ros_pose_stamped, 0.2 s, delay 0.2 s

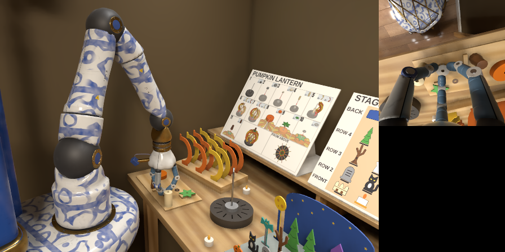R 372 20 42, 0 1 -100, 90 43 1, 21, tips 0 -17 146, 17 10 147, -17 9 146. Base. Camera -342 -685 616, 73 60 -33, 64 -77 1
pose: {position: {x: 0.3718, y: 0.0204, z: 0.0422}, orientation: {x: -0.535, y: -0.845, z: -0.005, w: 0.001}}
gripper: {position: 0.0211}
thumb: {thumb_x: 0.0000, thumb_y: -0.0169, thumb_z: 0.1463}
index: {index_x: 0.0171, index_y: 0.0098, index_z: 0.1466}
middle: {middle_x: -0.0167, middle_y: 0.0095, middle_z: 0.1461}
base: {forward: 0.0000, left: 0.0000, turn_left: 0.000}

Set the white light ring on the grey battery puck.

pose: {position: {x: 0.3911, y: -0.0321, z: 0.1205}, orientation: {x: -0.527, y: -0.850, z: 0.001, w: 0.002}}
gripper: {position: 0.0061}
thumb: {thumb_x: 0.0000, thumb_y: -0.0072, thumb_z: 0.1416}
index: {index_x: 0.0042, index_y: 0.0017, index_z: 0.1398}
middle: {middle_x: -0.0049, middle_y: 0.0036, middle_z: 0.1404}
base: {forward: 0.0000, left: 0.0002, turn_left: 0.000}
